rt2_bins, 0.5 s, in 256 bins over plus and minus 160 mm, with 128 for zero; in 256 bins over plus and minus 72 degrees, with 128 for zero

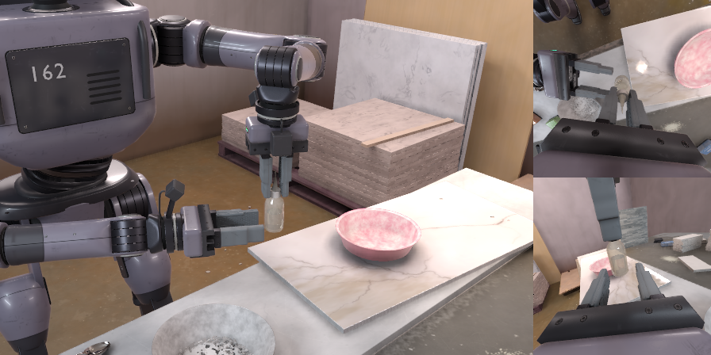R 476 173 911, 42 91 0, 91 -42 1, 47. L 487 208 978, -2 0 -100, 42 91 0, 20. Camera 1188 -315 1404, -74 53 -42, 58 81 1

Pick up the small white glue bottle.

0 136 158 123 128 128 127 128 128 128 128 128 128 128 255
